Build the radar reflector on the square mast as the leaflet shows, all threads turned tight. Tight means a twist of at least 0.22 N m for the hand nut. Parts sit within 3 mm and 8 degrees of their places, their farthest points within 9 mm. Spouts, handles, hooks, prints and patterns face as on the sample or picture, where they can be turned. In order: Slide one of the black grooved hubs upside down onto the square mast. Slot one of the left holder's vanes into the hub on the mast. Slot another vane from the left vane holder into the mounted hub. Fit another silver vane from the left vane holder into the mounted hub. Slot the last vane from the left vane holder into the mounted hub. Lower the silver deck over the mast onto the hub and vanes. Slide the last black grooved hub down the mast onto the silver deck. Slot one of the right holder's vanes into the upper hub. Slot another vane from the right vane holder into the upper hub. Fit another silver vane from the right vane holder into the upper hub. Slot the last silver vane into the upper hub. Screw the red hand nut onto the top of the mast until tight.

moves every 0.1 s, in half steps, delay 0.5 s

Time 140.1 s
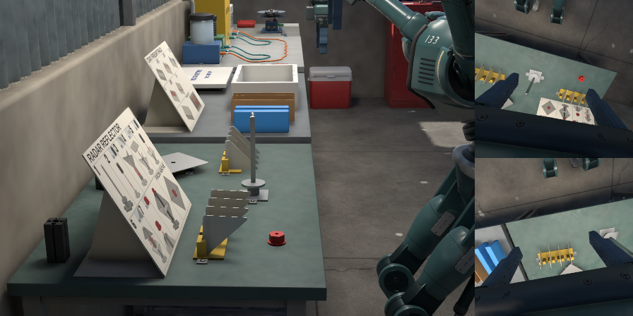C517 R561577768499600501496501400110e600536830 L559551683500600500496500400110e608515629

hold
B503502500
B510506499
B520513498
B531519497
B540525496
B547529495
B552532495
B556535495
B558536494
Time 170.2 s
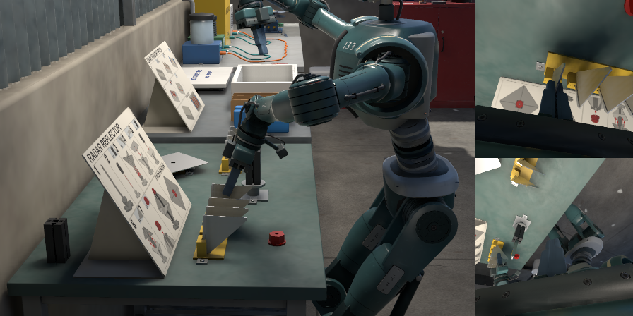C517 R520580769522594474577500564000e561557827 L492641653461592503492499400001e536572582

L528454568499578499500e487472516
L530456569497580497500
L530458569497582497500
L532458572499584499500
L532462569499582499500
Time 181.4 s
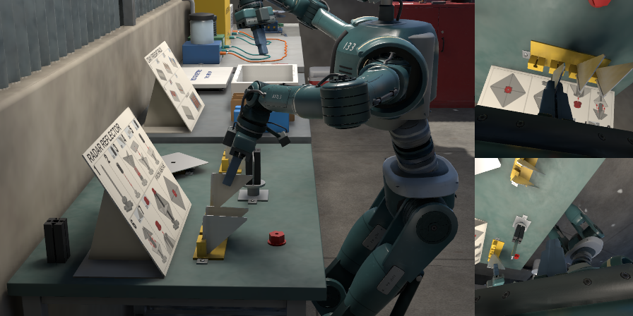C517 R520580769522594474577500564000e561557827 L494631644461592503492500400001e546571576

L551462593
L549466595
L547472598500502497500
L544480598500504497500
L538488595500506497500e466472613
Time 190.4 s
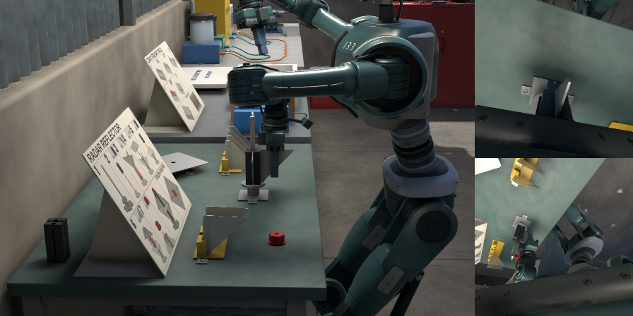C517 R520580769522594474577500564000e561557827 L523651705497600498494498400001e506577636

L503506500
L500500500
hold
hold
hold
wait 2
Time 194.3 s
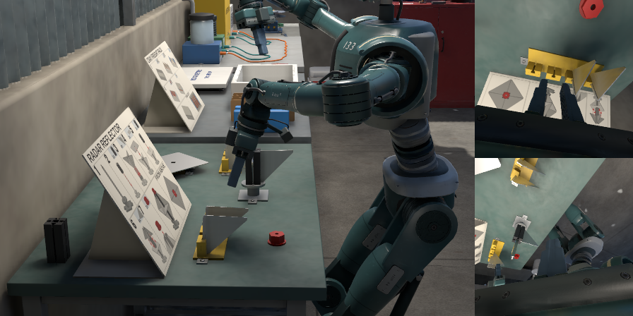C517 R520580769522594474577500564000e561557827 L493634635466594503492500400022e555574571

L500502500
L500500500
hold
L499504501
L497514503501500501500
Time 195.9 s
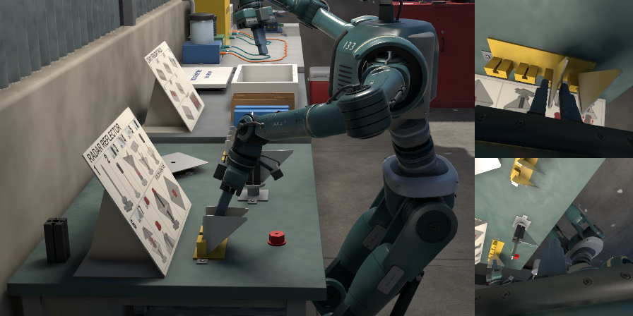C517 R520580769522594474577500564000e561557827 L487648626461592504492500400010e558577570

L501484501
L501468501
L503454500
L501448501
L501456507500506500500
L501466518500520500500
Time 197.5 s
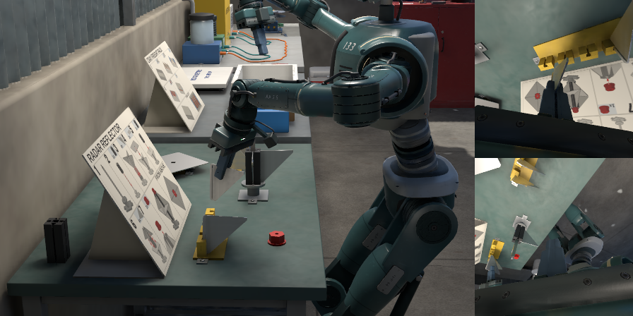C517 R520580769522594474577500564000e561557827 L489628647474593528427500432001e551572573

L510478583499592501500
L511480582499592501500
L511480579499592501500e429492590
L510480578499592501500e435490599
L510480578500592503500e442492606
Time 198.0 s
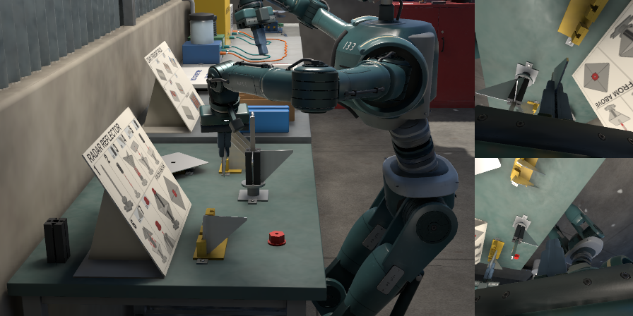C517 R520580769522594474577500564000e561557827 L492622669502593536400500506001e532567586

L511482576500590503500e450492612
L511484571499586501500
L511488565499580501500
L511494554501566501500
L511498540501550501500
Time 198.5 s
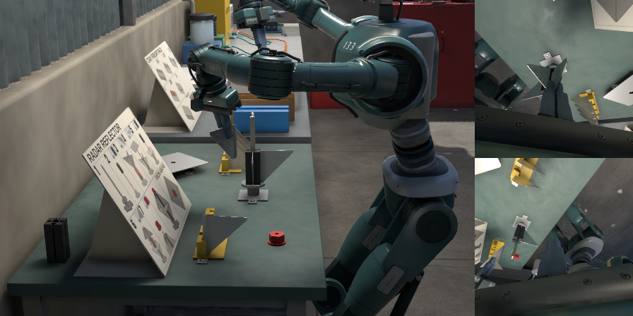C517 R520580769522594474577500564000e561557827 L495617690527594522438500578001e513566611

L510502524501530501500
L510506513500516500500
L504504504500506500500e500492508
Le500494503
L500500500
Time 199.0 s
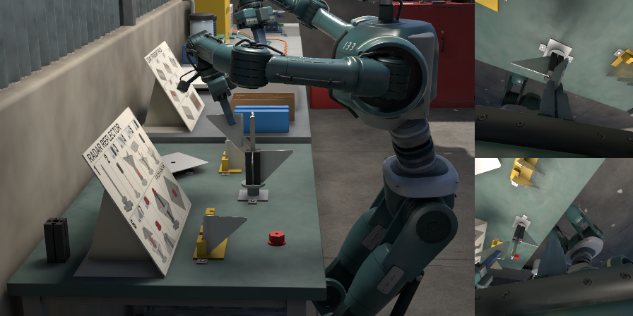C517 R520580769522594474577500564000e561557827 L498614705534594501498500600001e506566635

L500500500500500500500
L500500500
L504502499500502500500
L507504499
L507506499501502499500
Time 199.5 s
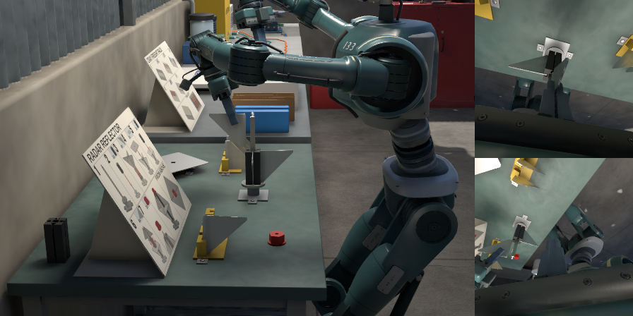C517 R520580769522594474577500564000e561557827 L499615707534594498505500600001e506565637

L507508499501502499500
L507508499
L504508499500502500500
L501510499
L501510499
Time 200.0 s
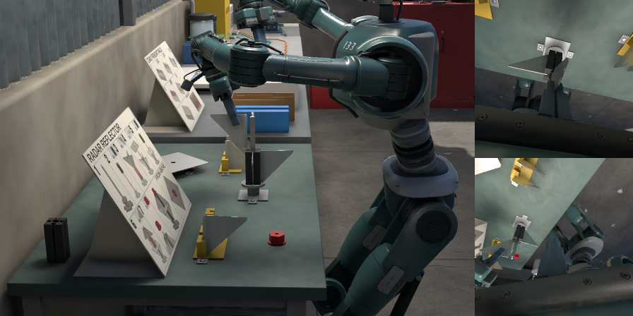C517 R520580769522594474577500564000e561557827 L500615707534594498507500600001e506566637

L500510500
L500510500
L500508500
L500506500
hold
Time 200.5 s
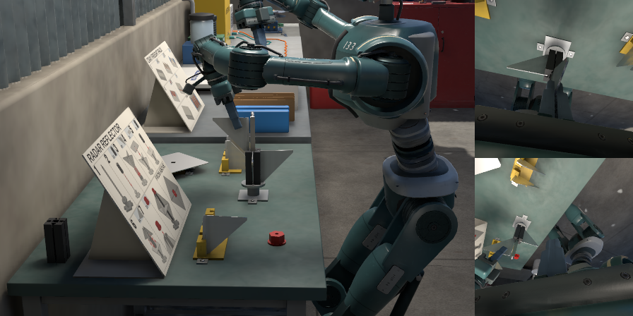C517 R520580769522594474577500564000e561557827 L501618706534594498508499600001e506567636

hold
hold
L500510500
L500524500
L501542499
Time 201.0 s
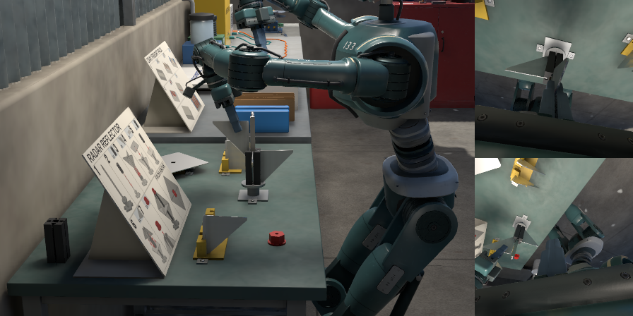C517 R520580769522594474577500564000e561557827 L501620706534594498508499600001e506568636

L501552499e499520501
L501560499e499524501
L500558500e499526504
L500552500
L501540499
L501524499
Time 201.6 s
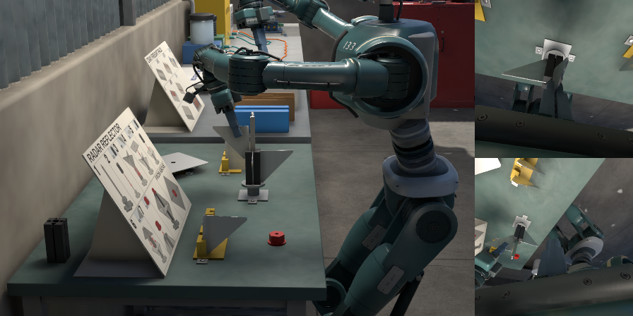C517 R520580769522594474577500564000e561558827 L501626706534594498508499600001e506572636

L501514499
L501508499
hold
hold
L500500500
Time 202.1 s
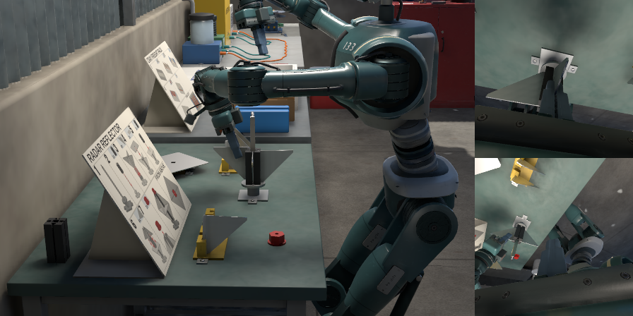C517 R520580769522594474577500564000e561558827 L501639706534594498508499600001e506578637

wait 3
R501500507499510499500 L500502500500500500521
R501502516497524497500 L500500500
R501504530493542496500 L500488500
R501504541490556496500 L497470500
R501504552486572494500 L496460499
R501504558484582496500 L494456492500500503500
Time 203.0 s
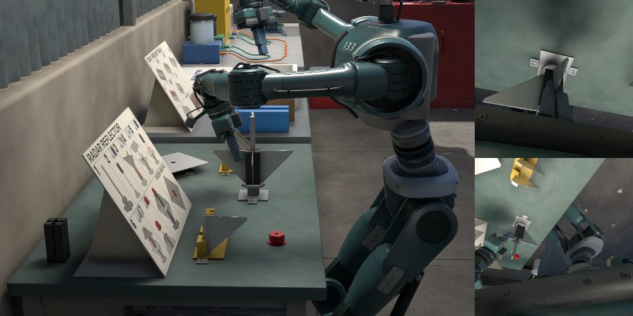C517 R520580769522594474577500564000e562558827 L501639706534594498508499600001e506578637

R499504561483582500500 L492462469501500507500
R497502557484574501500 L489472443501498513500e510474439
R497502545487562501500 L486482415501498518500e520470412
R497502537490550501500 L485490397501498524500
R497502525493534501500 L486496390503498525500
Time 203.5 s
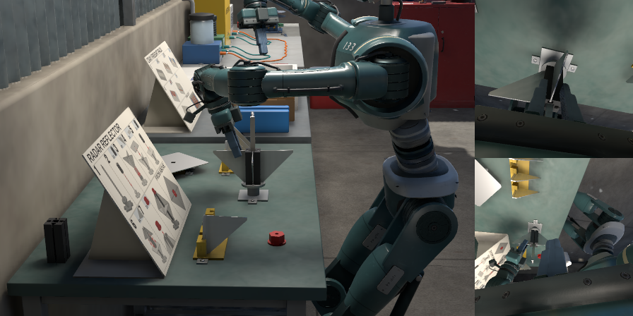C517 R520581779509590458598500521000e578565834 L500634706534594498508499600022e506575636

R499500516496520501500 L485498388501498527500
R499500507500508500500 L483502387500498525500e560492393
L483504384500500525500e568496398
R500500500500500500500 L483504387501500527500e578500402
L485506388501500527500
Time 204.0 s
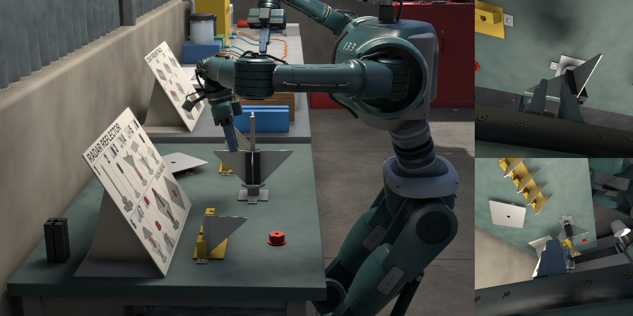C517 R520582791480584450593500464000e594573836 L497628687519598500506499600022e512569613

L485508388501500527500
L486510387500502525500
L485512385500502525500
L486512387501502527500
L487514394501502527500
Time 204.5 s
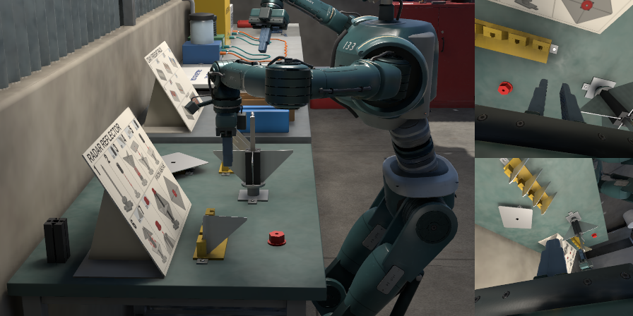C517 R520582793477584451591500458000e595574836 L493629658494600502506498600022e531569587

L486518401500502525500
L487522419500500520500
L492524438500500514500
L497522463500500508500
L499518482
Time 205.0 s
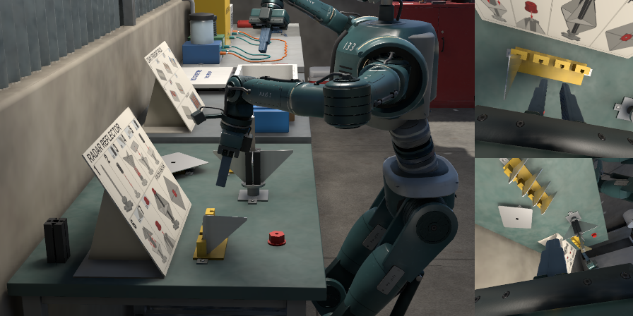C517 R520582793477584451591500458000e595574836 L489632628471596504508498600022e559575570

hold
hold
hold
L499512501500500503500
L497526503
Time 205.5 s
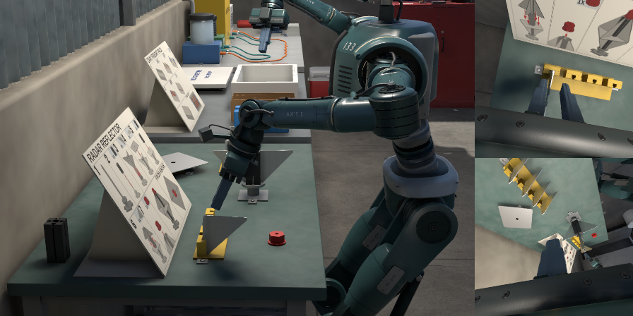C517 R520582793477584451591500458000e595574836 L487637612458591504508499600022e571577567

L500540503500500503500
L500544503
L500536500
L500524500500500500478
hold
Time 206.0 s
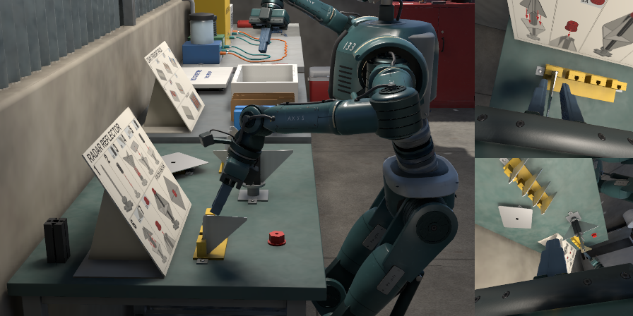C517 R520582793477584451591500458000e595574836 L486640612457590504508499600022e571577567

hold
hold
hold
hold
L500498500
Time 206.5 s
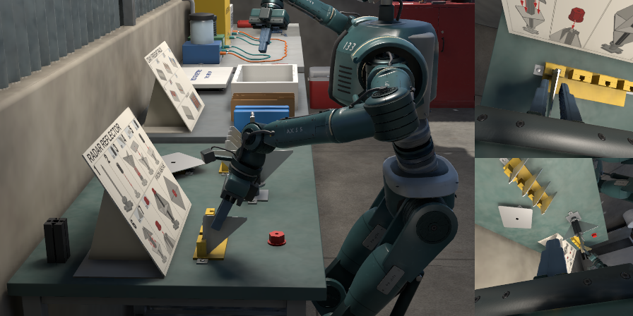C517 R520582793477584451591500458000e595574836 L486648612456590504508499600010e569578567

L500486500
L500472500
L501456499
L501448501
L503448511500496500500
L504454524500490500500
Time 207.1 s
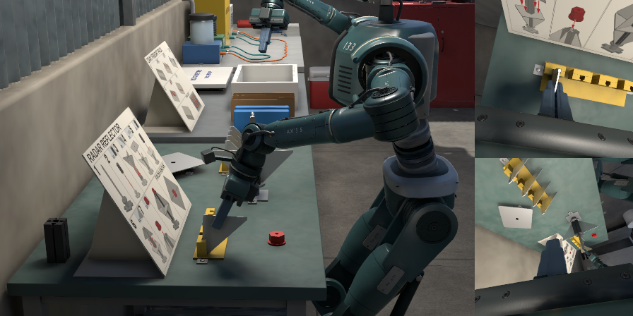C517 R520582793477584451591500458000e595574836 L486647612456590504508499600001e569578567

L507460550500480500500
L508464574500472500500
Re501500499 L508470593500464500500e405482527
L510474600500460500500
L510474603500458500500
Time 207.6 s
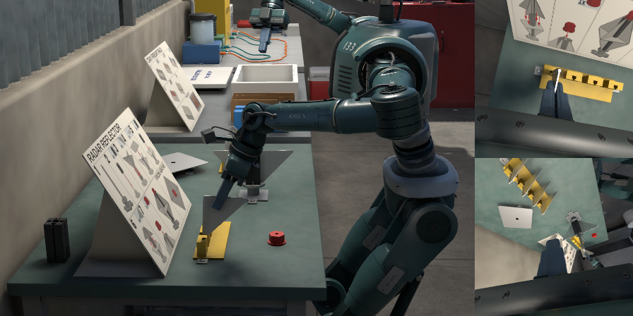C517 R520582793477584451591500458000e595574836 L487635614456590503505499600001e570577567

L511476605501458499500
L511474605501456499500
L510474603501456499500e385474606
L511472605503456500500e399470614
L510470603501456499500e415468622
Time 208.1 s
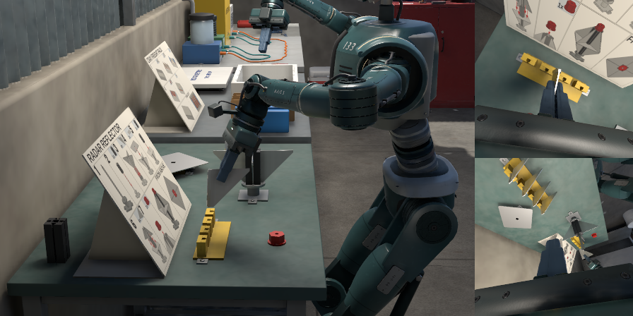C517 R520582793477584451591500458000e595574836 L490627637457590489474500597001e546573576

L510468603503454497500e433454626
L508468605503454497500e453432629
L508468602503454500500e473422626
L508468602503454500500e484438623
L513468603504454499500e496448620
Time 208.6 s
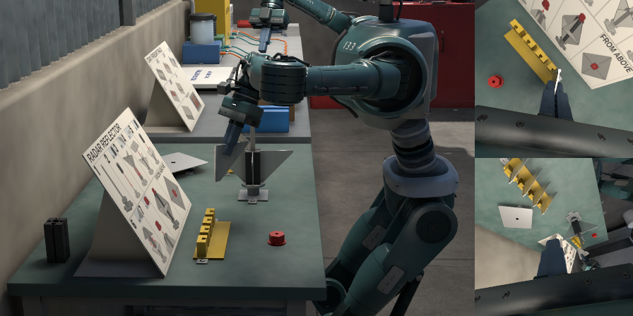C517 R520582793477584451591500458000e595574836 L492620664465590474439500579001e517566603

L517472605504456499500e501466617
L525476602503458500500e507480612
L534484599503460500500e517480607
L545498585503466500500e520484591
L554510568503474500500e515496569
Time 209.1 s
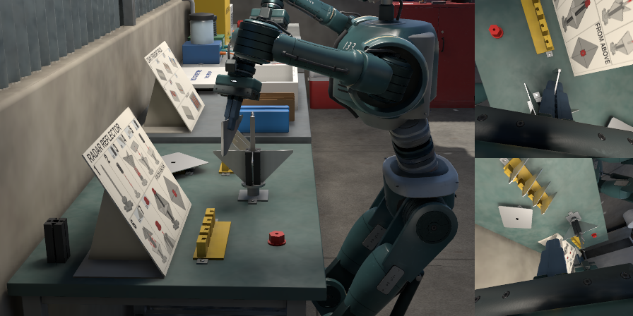C517 R520582793477584451591500458000e595573836 L495611691480591464412500548001e510550636

L551522545503480500500
L542526525501486499500
L525524506500492500500
L510518496
L501510493
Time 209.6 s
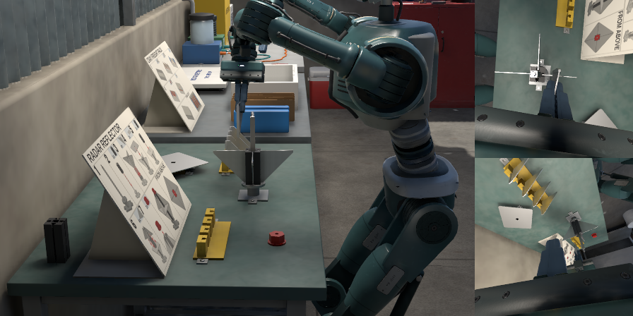C517 R520582793477584451591500458000e595574836 L505609714493592461401499517001e514545661

L500504497501500499500
hold
hold
L500500497
L500504494
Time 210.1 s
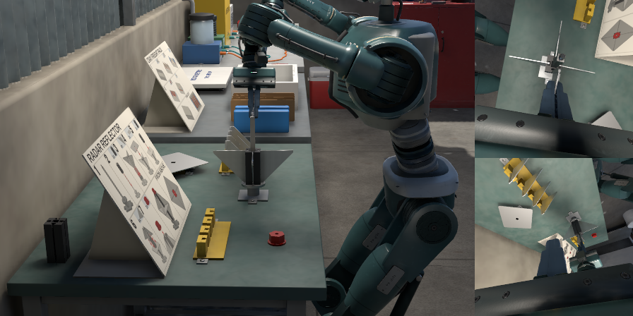C517 R520582793477584451591500458000e595574836 L511614716495592461400499509001e513548664

L499508493499498499500
L499510493
L500510494
L500510497
L499510499
L500512500
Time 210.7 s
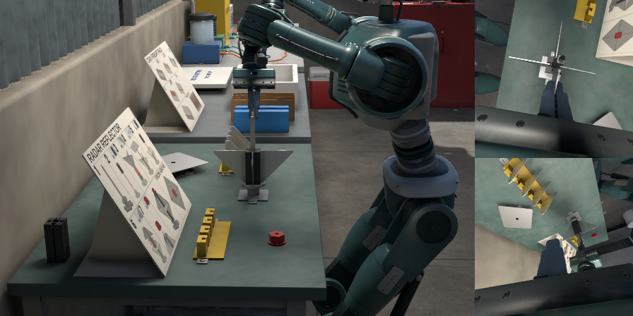C517 R520582793477584451591500458000e595574836 L511615716496592462400500509001e513548663

L500510500
L500508500
L499506499
hold
L501502499497500500500
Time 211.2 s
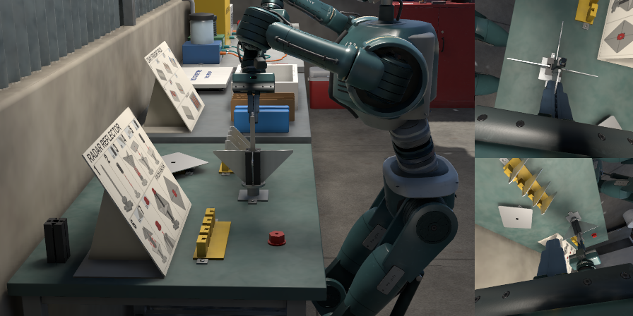C517 R520582793477584451591500458000e595574836 L511617715497592461400500508001e512550663

hold
hold
L499510499
L500524500
L500542500e497516508
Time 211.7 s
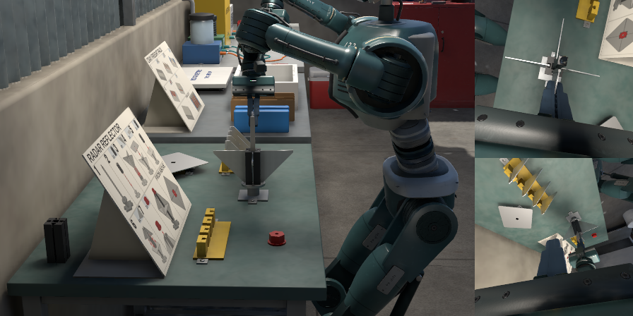C517 R520582793477584451591500458000e595574836 L511619715497592461400500508001e512551663

L500554500e496522510
L500560500e494530511
L500560500e494532511
L500550500e497524508
L500538500
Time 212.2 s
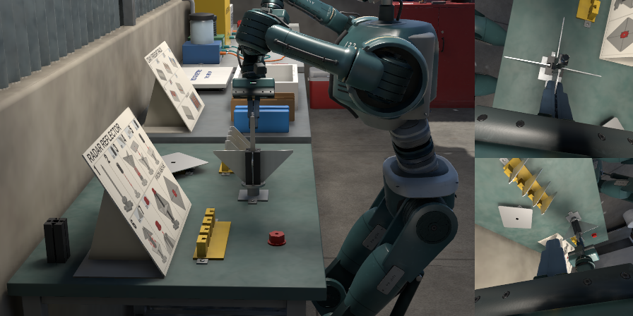C517 R520582793477584451591500458000e595574836 L511622715497592461400500508001e512553664

L500526500
L500514500
L500506500
hold
hold
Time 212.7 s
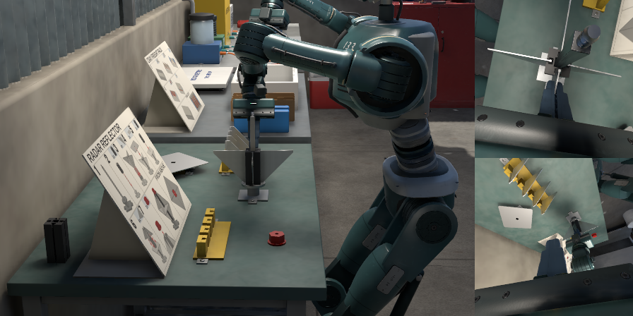C517 R520582793477584451591500458000e595574836 L511637715497592460400500508001e511560667

R492510500504494504522 L500500500500500500521
R483522500508488506500 L500498500
R470540499514478511500 L500486500
R459554499517468517500 L500470503
R449568497521460524500 L500452506
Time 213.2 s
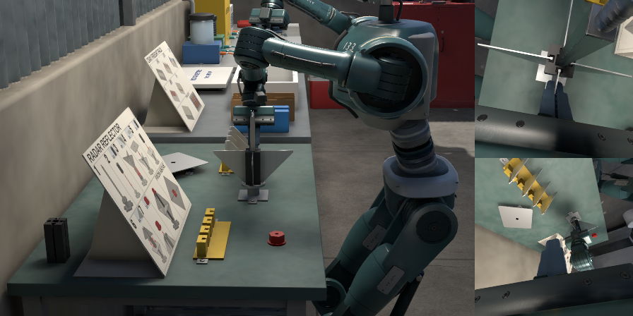C517 R520582793477584451591500458000e595574836 L511639715497592460400500508001e510561667

R441576497521456530500 L500434506
R436582496520452534500 L499414501503498500500
R435580494516452535500 L497402492506494500500e509444469
R436578493511452537500 L496398476511490500500e507440445
R436578493508452537500 L493402459516486499500e506446421
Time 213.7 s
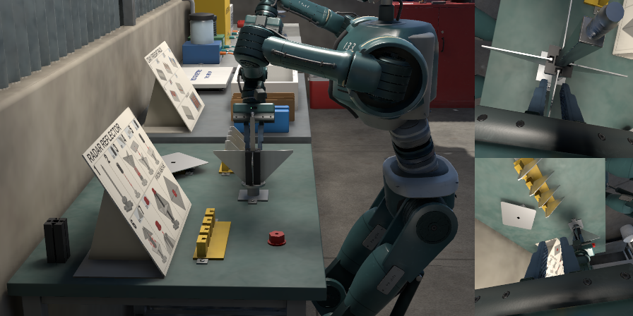C517 R512591792477587455596513477022e591573836 L511635715497592460400500508022e511558667

R436578493504454538500 L490414439520482500500e504458394
R435578491500454540500 L486428426523478500500e507468377
R436578490494454540500 L485440417527476501500e514480364
R438578489493454538500 L482450411527474501500e524492360
R439578490489454537500e431530482 L482458405528474503500e536504357
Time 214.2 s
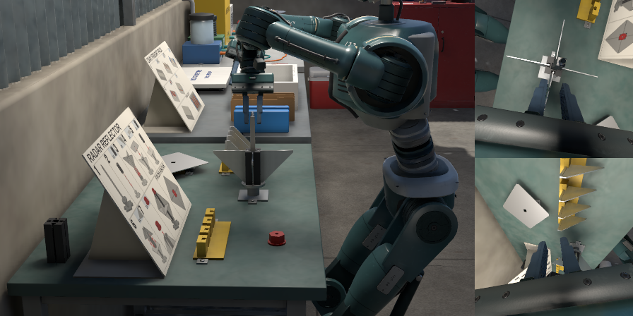C517 R496611791470585457588542522022e583573835 L510612713498594466400500504022e513545655

R439576490484454535500e421540472 L480462404527474504500e547512363
R445572490483456531500 L479468402527474507500e555522369
R451570490482460527500 L476472400527472507500e564530374
R460558491484468521500 L476478400525472509500
R470550496487474516500 L475478398525472511500
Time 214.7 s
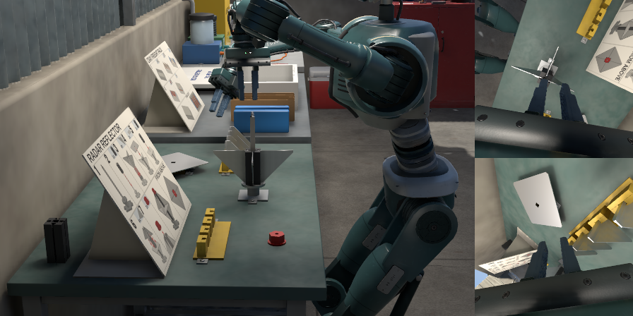C517 R480632788466573440554567551022e569579832 L506595692502599488401500483022e518541620

R482534499492484511500 L476480402523474511500
R490522499494492506500 L477480409520478511500
L482484425516480510500
L485486439513484507500
R500500503 L489490460508490506500
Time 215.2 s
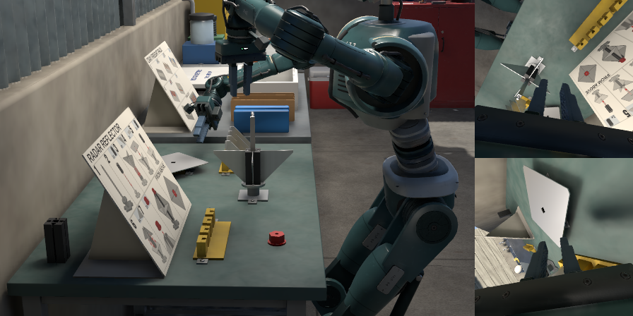C517 R468649785477554419518584551022e548593820 L501588667494599513408500460022e535549589

L493494476504494504500
hold
L500498497500498500500
hold
hold
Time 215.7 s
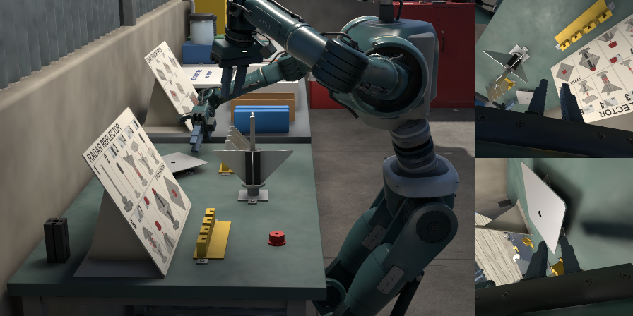C517 R466653785480550416512586549022e545597816 L496583647482595527417500444022e549559576

R499506493
R496514484
R493522476500498500500
R492524472
R492524469
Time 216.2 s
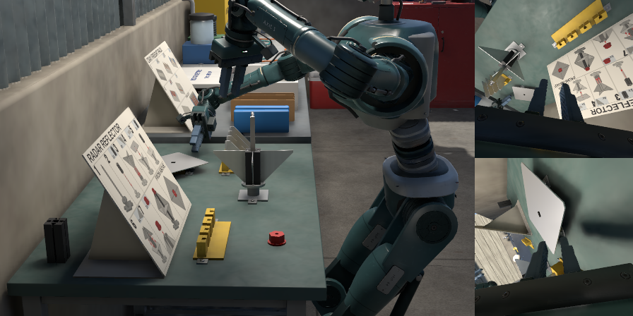C517 R466653785479550416512586549022e545597816 L495582645480594528418500442022e550559575

R493520470
R494514477
R496508484499500501500
R497498492493500501500
R500488497489500503478
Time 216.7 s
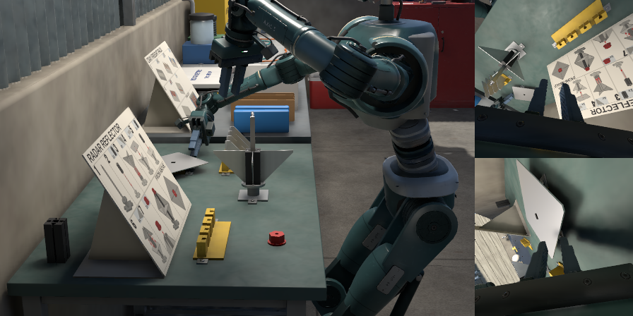C517 R464658780480551416511586549022e543600813 L495582645480594528418500442022e550559575

R500482500482500504500
R500480500477500506500
R499478499477500506500
R500478497479500504500
R500482497483500503500
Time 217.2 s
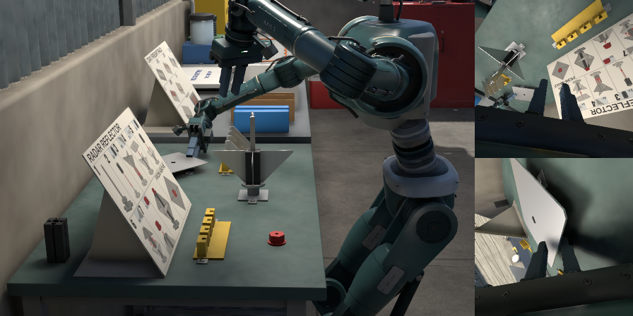C517 R463660775480548414511588546022e542602811 L495582645480594528418500442022e550559575

R500488497489500503500
R500494500494500503500
hold
hold
hold
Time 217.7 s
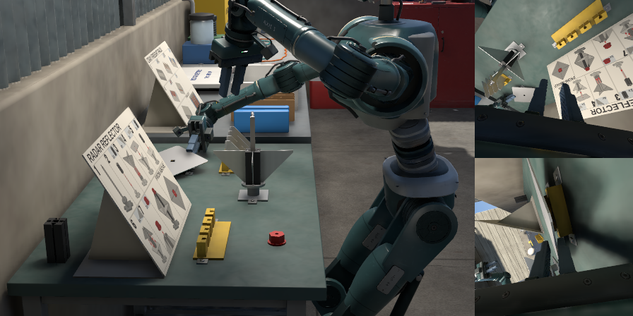C517 R463654775478530407507595530004e541606808 L495582645480594528418500442022e550559575

R500488500
R500474500
R503460497 L500500500
R508454492497500500500
R521448479493502501500
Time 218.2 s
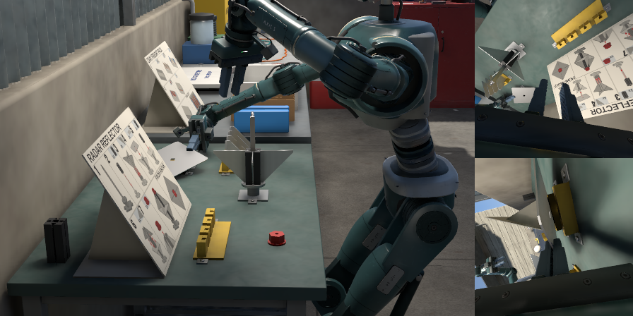C517 R463653775478526406505596526002e541606807 L495582645480594528418500442022e550559575

R537440463492504503500
R552436448492504503500 L500500500
R561430439489504503500
R565432435487504501500
R567434434489504503500
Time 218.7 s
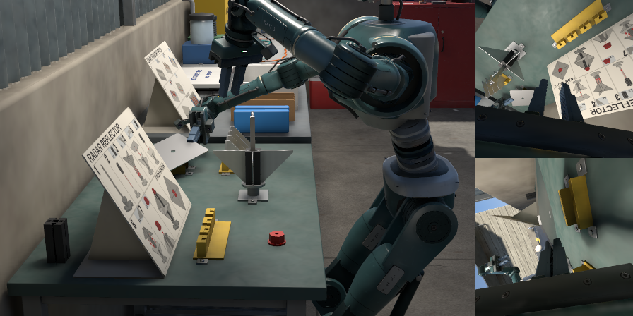C517 R465644773477525406506597525002e547601816 L495583645481594528418500442022e550559575

R568434432487504504500
R568438432487502504500e544474521
R568438432487502504500e541474518
R567440431489502503500e537482514
R569442431489502503500
